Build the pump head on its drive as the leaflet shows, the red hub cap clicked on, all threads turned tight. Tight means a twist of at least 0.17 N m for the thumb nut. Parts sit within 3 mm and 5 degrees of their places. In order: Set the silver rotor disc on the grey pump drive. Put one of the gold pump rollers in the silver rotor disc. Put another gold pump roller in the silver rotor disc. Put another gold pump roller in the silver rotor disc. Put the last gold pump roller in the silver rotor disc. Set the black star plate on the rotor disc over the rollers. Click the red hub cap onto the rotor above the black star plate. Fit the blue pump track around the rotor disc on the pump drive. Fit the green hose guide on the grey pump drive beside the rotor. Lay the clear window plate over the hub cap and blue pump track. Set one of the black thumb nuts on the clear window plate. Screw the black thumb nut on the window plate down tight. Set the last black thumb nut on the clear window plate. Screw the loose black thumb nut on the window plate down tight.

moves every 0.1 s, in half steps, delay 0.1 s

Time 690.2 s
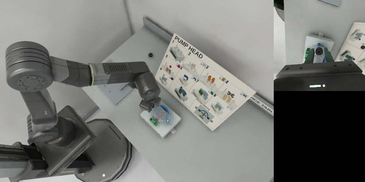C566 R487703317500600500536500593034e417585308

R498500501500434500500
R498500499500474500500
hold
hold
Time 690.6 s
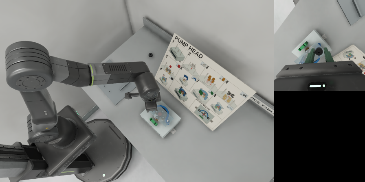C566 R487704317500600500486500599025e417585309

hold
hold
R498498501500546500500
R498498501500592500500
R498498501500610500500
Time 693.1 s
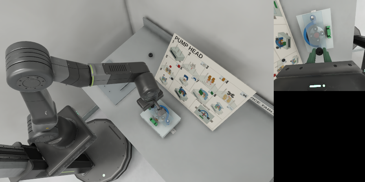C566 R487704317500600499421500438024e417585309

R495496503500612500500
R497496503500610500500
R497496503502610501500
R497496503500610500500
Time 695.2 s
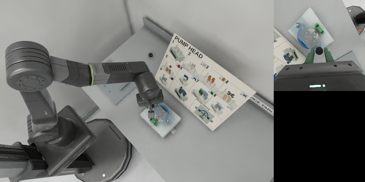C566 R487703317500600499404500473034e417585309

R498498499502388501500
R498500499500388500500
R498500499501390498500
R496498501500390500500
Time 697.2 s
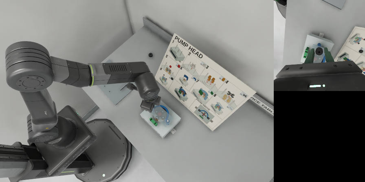C566 R487703317500600500527500596034e417585308

R498498501501434498500
R496498501500474500500
hold
R498500499
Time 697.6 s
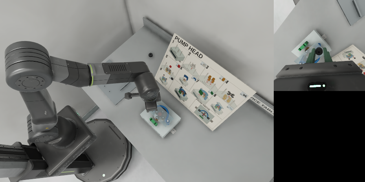C566 R487703317500600500486500599024e417585308

R498500501500500500500
hold
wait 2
R498500501500546500500
R498500501500592500500
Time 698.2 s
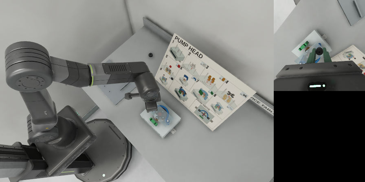C566 R487703317500600500490500599024e417585308

R498500501500610500500
R498500501500612500500
R498500501500610500500
R498498501500610500500
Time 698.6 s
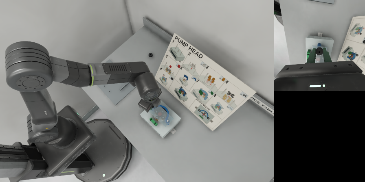C566 R487703317500600500566500575024e417585309

R498498501500610500500
R498498501500610500500
R498498499500612500500
R498498499500612500500
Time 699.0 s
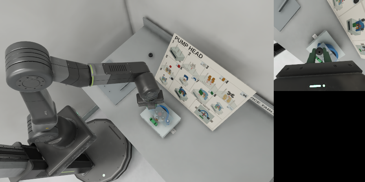C566 R487703317500600500600500503024e417585308

R496498501500610500500
R496498501500610500500
R496498501500610500500
R496498501500610500500
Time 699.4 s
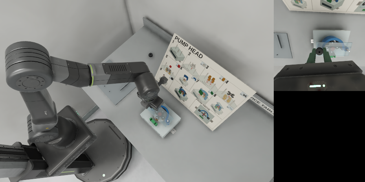C566 R488703317500600500569500428024e417585308

R496498501500610500500
R496498501500612500500
R496498501500612500500
R496498501500610500500
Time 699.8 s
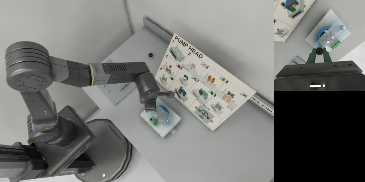C566 R488703317500600500493500400024e417585309

R496498501500610500500
R496498501500610500500
R495498503500610500500
R495498503500610500500
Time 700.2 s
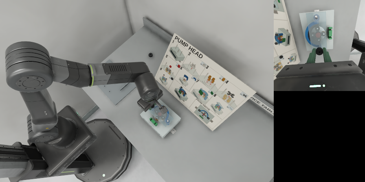C566 R488703317500600500421500438024e417585308

R495498503500610500500
R495498503500612500500
R497498503500612500500
R497498503500610500500
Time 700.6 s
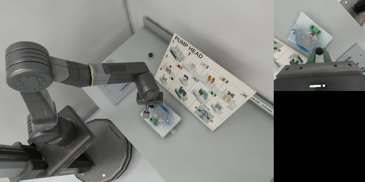C566 R487704317500600500401500517024e417585308

R497498503500610500500
R497498503500604500510
R497498503500566500500
R498498501500526500500
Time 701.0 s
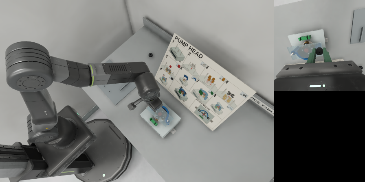C566 R487704317500600499441500581024e417585309

hold
R498498501
hold
R498498499501500498500
hold
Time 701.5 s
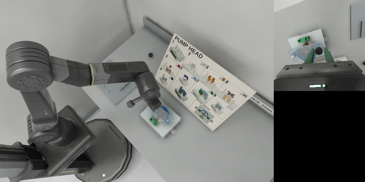C566 R487703318499600500445500584034e417585309

hold
hold
R498498499500454500500
R498498499500408500500
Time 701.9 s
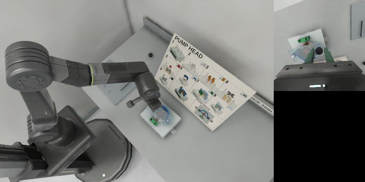C566 R487703317500600500446500584034e417585309

R496498499500392500500
R496498499500390500500
R498498499500388500500
R498500501500388500500
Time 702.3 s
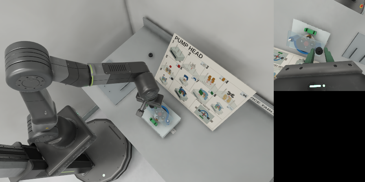C566 R487703317500600500403500524034e417585308

R498500501500390500500
R498498499500390500500
R498498499500390500500
R496498499500390500500
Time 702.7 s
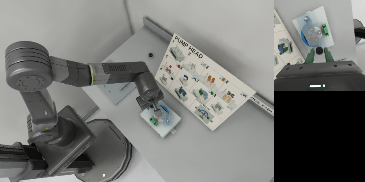C566 R487704318500600500412500453034e417585309

R496498499500390500500
R498498499500390500500
R498498499500390500500
R498498499500390500500
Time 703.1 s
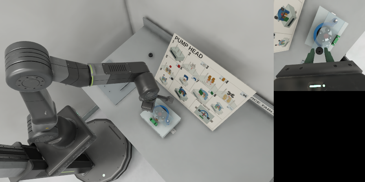C566 R487703317500600500485500401034e417585308

R498498499500390500500
R498498501500388500500
R498498501500388500500
R498498499501390498500
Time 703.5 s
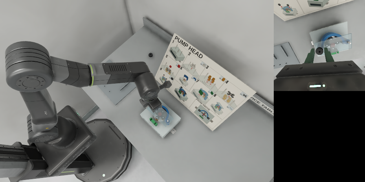C566 R487703317500600500563500423034e417585308

R496500499501390498500
R496500499500390500500
R498498499500390500500
R498498499500390500500
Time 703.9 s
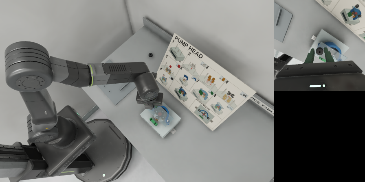C566 R487704317500600500600500495034e417585308

R498498499501390498500
R498498499501390498500
R496498499500390500500
R496498499500390500500
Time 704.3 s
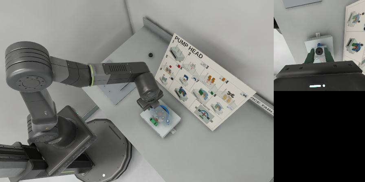C566 R487703317500600501578500563034e417585308

R498498501500388500500
R498498499501396498480
R498498499501434498500
R498498499500474500500
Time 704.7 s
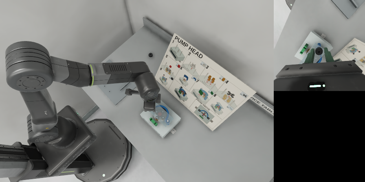C566 R487703317500600500498500600034e417585308

hold
hold
hold
hold
R498500501500546500500
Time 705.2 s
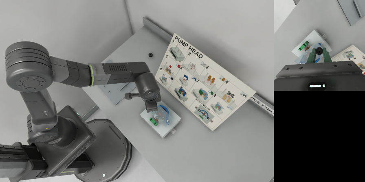C566 R487703317499600500486500599024e417585308

R498500501500592500500
R498500501500610500500
R498500501500612500500
R498500501500612500500
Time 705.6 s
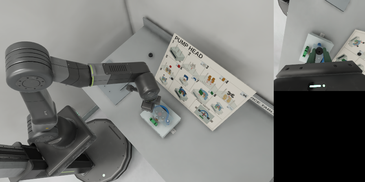C566 R487703317500600500529500596024e417585308

R498500501500612500500
R498500501500612500500
R498500501500612500500
R498500501500612500500
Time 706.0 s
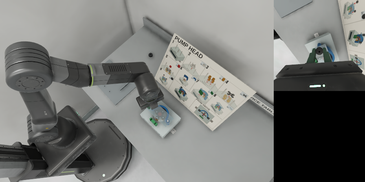C566 R487703317500600500590500543024e417585308

R498498501500612500500
R498498501500610500500
R496498501500610500500
R496498501500610500500
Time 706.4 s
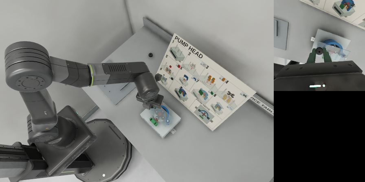C566 R487703317500600500588500452024e417585308

R496498501500610500500
R496498501500610500500
R496498501500612500500
R496498501500612500500
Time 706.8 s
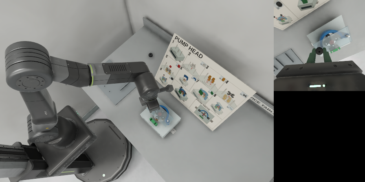C566 R487703317500600500524500403024e417585309

R496498501500610500500
R496498501500610500500
R496498501500610500500
R496498501500610500500
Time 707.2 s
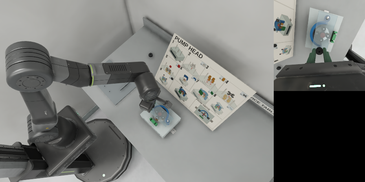C566 R487703317500600499444500417024e417585309

R496498501500610500500
R498498501500612500500
R498498501500612500500
R498498501501610498500
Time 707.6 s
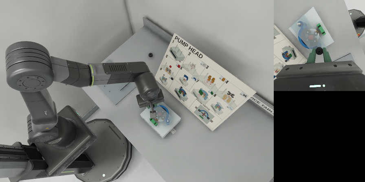C566 R487703317500600499401500486024e417585309

R498498501501610498500
R498498501500610500500
R496498501500604500510
R496498501500568500500
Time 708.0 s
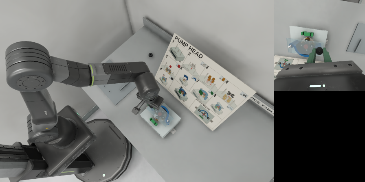C566 R487704317500600500423500563024e417585309

R496498501500526500500
R496498501500506500500
hold
R498498499
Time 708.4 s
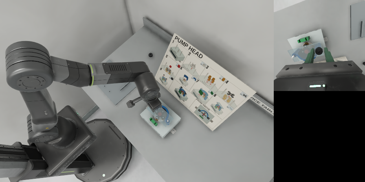C566 R487703317500600500446500584034e417585309

hold
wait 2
R498498499501456498500
R498498499501414498500
R498498499500400500500
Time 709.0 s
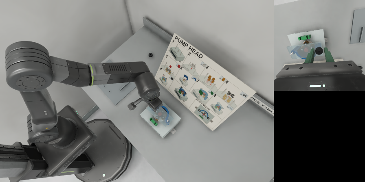C566 R487703317500600500435500576034e417585309

R498498499500400500500
R498498499500398500500
R496498499500398500500
R496500501500398500500
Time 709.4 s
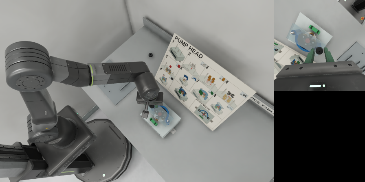C566 R487703317500600500401500511034e417585308

R498500501500398500500
R498498499500398500500
R498498499500398500500
R498498499500398500500
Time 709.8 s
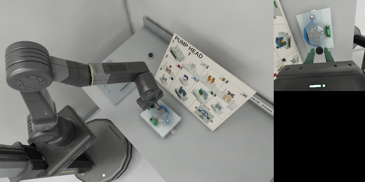C566 R487703317500600500421500439034e417585309

R498498499500398500500
R496498499500400500500
R496498499500400500500
R498498499500398500500
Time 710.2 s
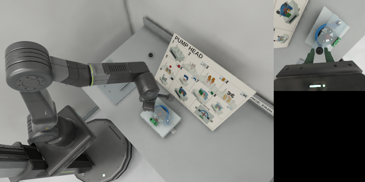C566 R487703317500600500495500400034e417585308

R498498499500398500500
R498500499500398500500
R498498501500398500500
R498498501500398500500
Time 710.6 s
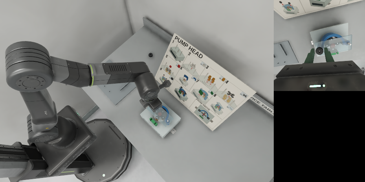C566 R487704317500600500566500425034e417585308

R498498499501398498500
R496498499501398498500
R496498499500398500500
R498498499500398500500
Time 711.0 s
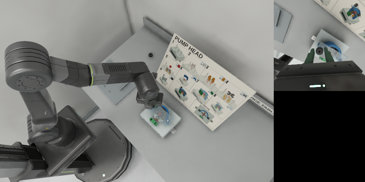C566 R487703317500600500598500483034e417585308

R498500499500406500480
R498498499500440500500
R498498499500476500500
R498498499501494498500
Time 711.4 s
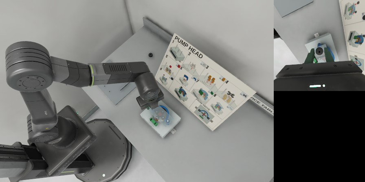C566 R487703317499600500589500546034e417585308

hold
R496498501500500500500
hold
hold
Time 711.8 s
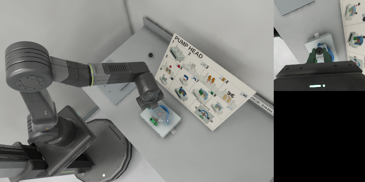C566 R487703317500600500588500547024e417585308

hold
R498498501500544500500
R498498499500590500500
R498498499500606500500
R498498501500606500500
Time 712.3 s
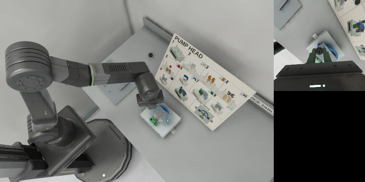C566 R487703317500600500600500506024e417585308

R496498501500606500500
R496498501500608500500
R496498501500608500500
R496498501500606500500
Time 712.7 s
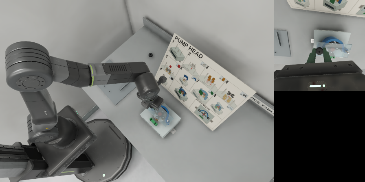C566 R487703317500600500580500440024e417585308

R496498501500606500500
R496498501500608500500
R496498501500608500500
R496498501500606500500
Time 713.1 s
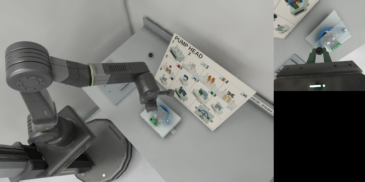C566 R488703317500600500502500400024e417585308

R496498501500606500500
R496498501500606500500
R495498503500608500500
R495498503500608500500
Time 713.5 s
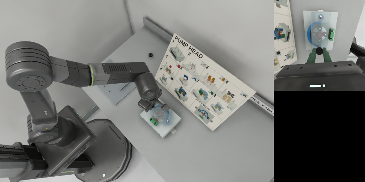C566 R487703317500600500430500429024e417585309

R495498503502606501500
R495498503502606501500
R497498503500608500500
R498498501500600500500
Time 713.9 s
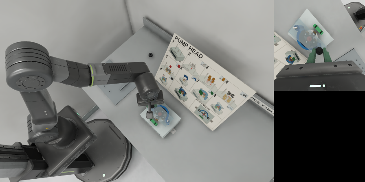C566 R487703317500600500400500501025e417585308

R496498499500562500500
R496498499500524500500
hold
hold
